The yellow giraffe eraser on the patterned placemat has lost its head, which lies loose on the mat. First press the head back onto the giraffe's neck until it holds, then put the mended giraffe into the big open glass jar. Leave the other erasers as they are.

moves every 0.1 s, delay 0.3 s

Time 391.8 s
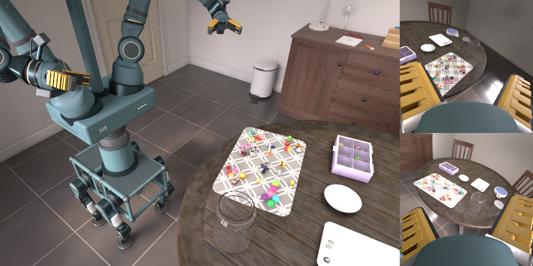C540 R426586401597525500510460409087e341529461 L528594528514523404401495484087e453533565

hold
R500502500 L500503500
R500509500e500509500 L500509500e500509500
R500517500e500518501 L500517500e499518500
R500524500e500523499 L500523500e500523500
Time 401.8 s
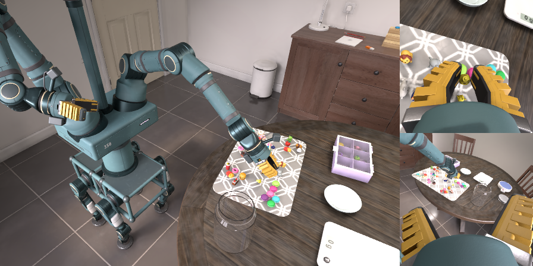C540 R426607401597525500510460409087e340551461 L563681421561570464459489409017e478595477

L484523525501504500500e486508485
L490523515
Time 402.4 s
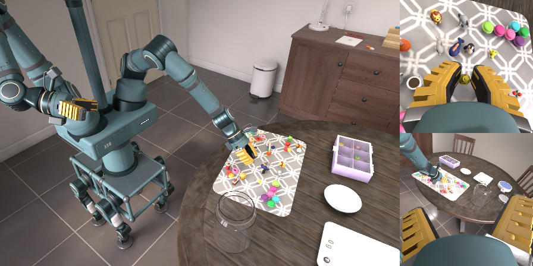C540 R426607401597525500510460409087e340551461 L551693438557570458451489414017e467596468

L500504500
L500503500500500500513
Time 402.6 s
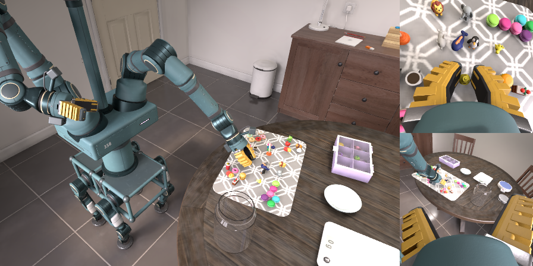C540 R426607401597525500510460409087e340551461 L551694439557570458451489414017e467597467

hold
hold
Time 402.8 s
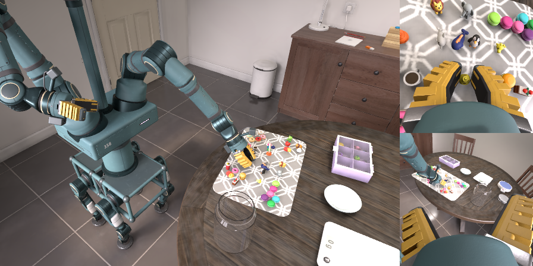C540 R426607401597525500510460409087e340551461 L551695439557571458451489414017e467598467

hold
L500501500
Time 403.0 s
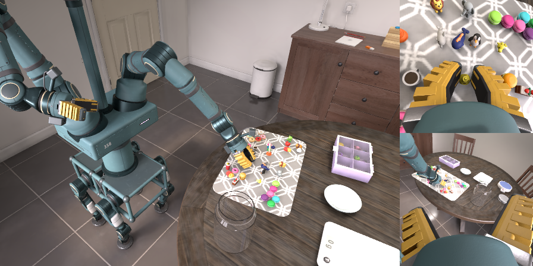C540 R426607401597525500510460409087e340551461 L551695439557570458451489414017e467598467

hold
hold
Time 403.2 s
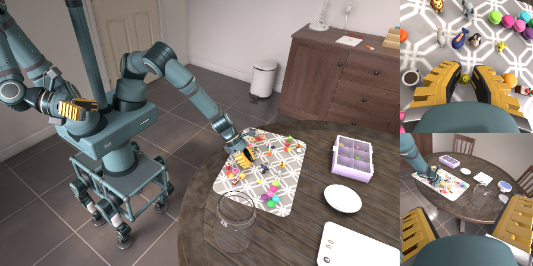C540 R426607401597525500510460409087e340551461 L551695438557570458451489414030e467598467

hold
hold
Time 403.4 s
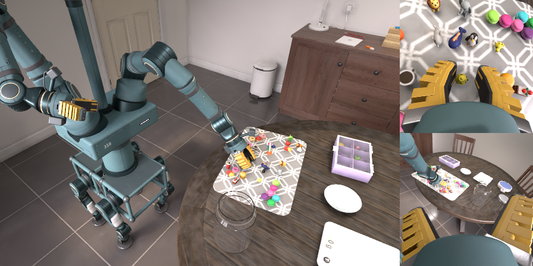C540 R426607401597525500510460409087e340551461 L551695438557570458451489414030e467598467

hold
L501498501
L501495502
L501490501
L501486499501501500500
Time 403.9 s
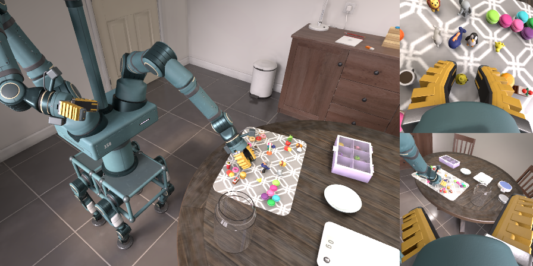C540 R426607401597525500510460409087e340551461 L551695439557571458451489414030e467598467

L501482496507503501500
L502480493513505501504
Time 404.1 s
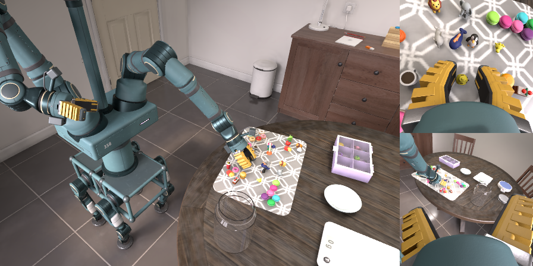C540 R426607401597525500510460409087e340551461 L551694439557571458451489414030e467596468

L502484491513505502500
L503488490511504502500
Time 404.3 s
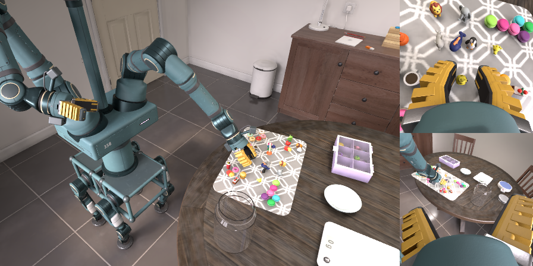C540 R426607401597525500510460409087e340551461 L551690438556573460449492414030e468592471

L505488490510503501507
L507486485511503502500
